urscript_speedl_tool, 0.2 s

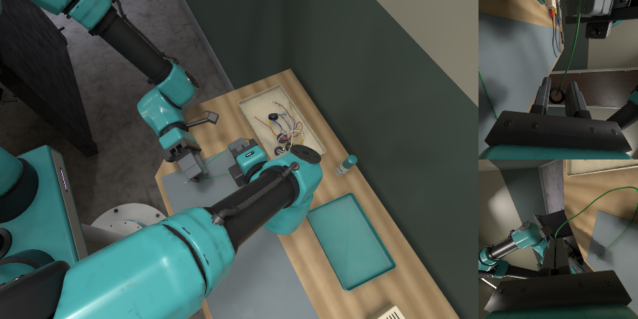R -8 540 248, -43 43 79, 27 90 -34, 0. L -105 576 200, 52 14 -84, -21 -94 -29, 28. Camera 686, -1 93 37, 100 1 0

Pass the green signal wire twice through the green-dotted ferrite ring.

speedl(in_tool([-0.030, 0.015, -0.025, 0.00, 0.00, 0.00]), a=5) # right
rq_move(255) # right
speedl(in_tool([0.000, 0.000, 0.000, 0.00, 0.00, 0.00]), a=5) # left
rq_move(253) # left
